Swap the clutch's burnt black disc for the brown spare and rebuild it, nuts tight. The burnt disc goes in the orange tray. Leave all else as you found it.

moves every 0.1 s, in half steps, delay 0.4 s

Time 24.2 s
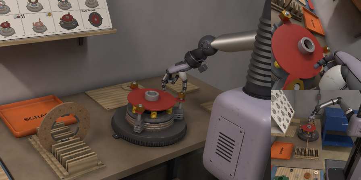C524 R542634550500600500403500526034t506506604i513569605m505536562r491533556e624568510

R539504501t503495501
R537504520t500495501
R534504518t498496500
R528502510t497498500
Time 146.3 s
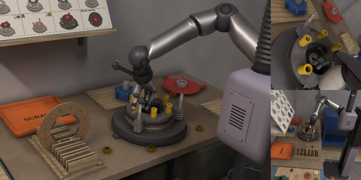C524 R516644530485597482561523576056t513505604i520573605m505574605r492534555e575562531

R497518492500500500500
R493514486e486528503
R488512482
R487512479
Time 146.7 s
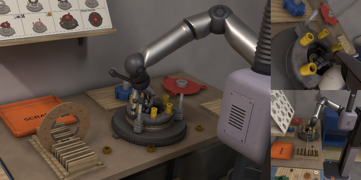C524 R516648530489599487562517577056t513505604i520573605m505574605r492534555e571564529

R489510480
R489506480
R489504480
R487504479m500497500
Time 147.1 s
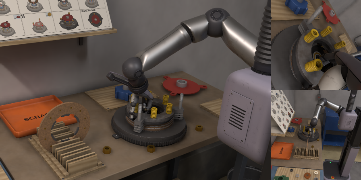C524 R514650528489599487562517577056t513505604i520573605m505574605r492534555e569566528

R490504483497500503500i500495500m500494500
R493502486492500508500i500493500m500492500
R496500490487500510500i500490501m500489501
R498498490486500512500i500489501m500487501
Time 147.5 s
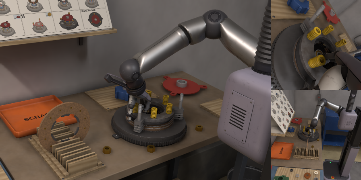C524 R512651526490599488562516577063t513505604i520580605m505580605r492534555e567567527

R497496492483498515500i500488501m499486501
R497494492481498516500i499487500m499485500
R497494492481498516500i499487500m499484500
R497492492483500515500i499486500m499483499
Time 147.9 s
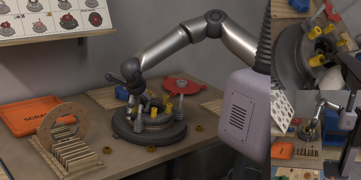C524 R513650526486598483562522575063t512505604i520579605m506581605r492534555e569566528

R498486490485500515500i499486500m499482499
R498480490485500515500i500486500m500481499e530510527
R499478493485500515500i500485500
R500478494486498514500m499482497
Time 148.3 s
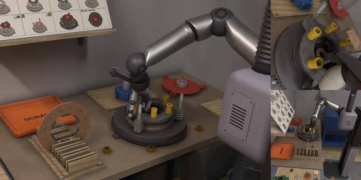C524 R513649527479594474560533573061t512505604i520577605m505579605r492534555e575566533

R499482491486498512500i499484500m499482497
R498484490487498510500
R498484490490500509500m499484497
R496484488490500509500i499486499
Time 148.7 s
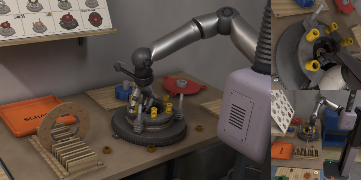C524 R514646528472590466557544570058t512505604i520575605m506575606r492534555e581565537

R496486488490500509500
R496490488490498509500m498485497
Ri499490499m498486497
hold
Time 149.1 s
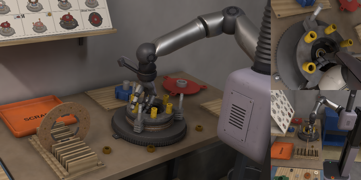C524 R514644529468587461555550567055t512505604i520571605m506573606r492534555e585565539

R495498485497500503500i500503500
Ri501509501
Ri501510501m498484497
R496500488500500500500m498483497
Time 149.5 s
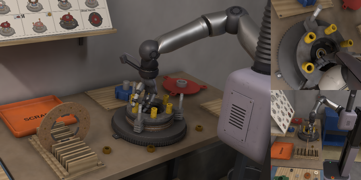C524 R514643528466584458553554566051t513505604i519562605m506574605r492534555e587565541

R495502485514502488500
R495506485526502478500e440500467
R501506492534502471500i500502499m500490498e436498461
R510504508533500473500m501509502e448502468
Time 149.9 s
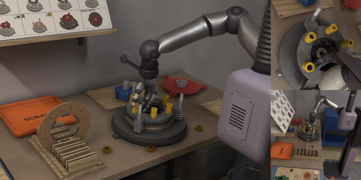C524 R514642528465584458552554566056t513505604i520572606m505575605r492534555e587565541

R512500514522500483500i500501500m501513503e467504480
R510500508510500491500
R504500500m501505500
Ri500499500
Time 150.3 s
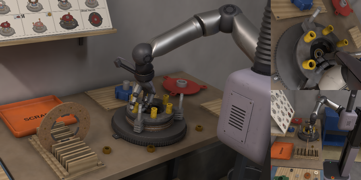C524 R514643528478594473559535573051t513505604i520574605m504563604r492534555e579563535

hold
R502502496502500501500
R503508497506500496500
R503516499512500492500
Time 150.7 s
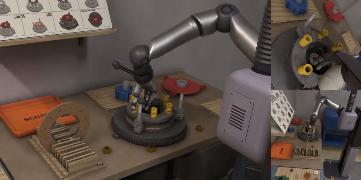C524 R515643530482596477560529574056t513505604i520574605m505573605r492534555e578563533

R501522498514500488500
R501524498514500488500
R502522496510500491500
R502522496
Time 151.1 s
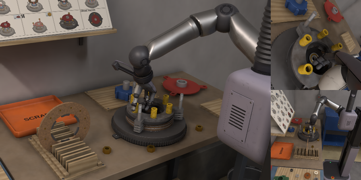C524 R516644530484597480561526575056t513505604i520574605m506573605r492534555e576563532

R498518490
R493512486
R488508482
R487506479
